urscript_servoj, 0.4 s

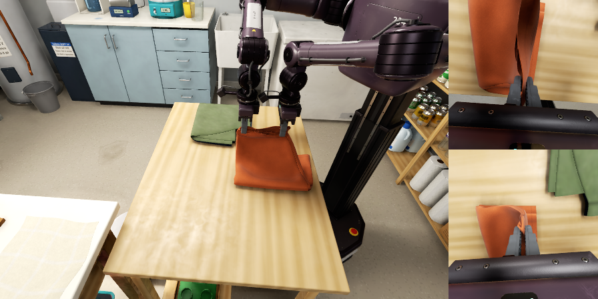R joints 98 35 -113 98 -71 3 6, 485 -159 961, 1 0 -100, -56 -83 0, 6. L joints 97 -3 -109 95 -71 5 154, 369 -80 959, -1 1 -100, -56 -83 -1, 7. Torso joints 808. Base. Camera 895 420 1505, -36 -64 -68, -87 49 1
servoj([1.7085, 0.6124, -1.9650, 1.7088, -1.2399, 0.0593, 0.1045]) # right
rq_move(240) # right
servoj([1.6893, -0.0540, -1.8977, 1.6588, -1.2370, 0.0912, 2.6890]) # left
rq_move(238) # left
set_torso([0.808])
set_base([0.000, 0.000, 0.0000])

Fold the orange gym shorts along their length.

servoj([1.6823, 0.6443, -1.9814, 1.7303, -1.2134, 0.0246, 0.0928]) # right
rq_move(243) # right
servoj([1.6554, -0.0948, -1.9136, 1.6286, -1.2250, 0.0659, 2.7017]) # left
rq_move(242) # left
set_base([0.000, 0.000, -0.0004])
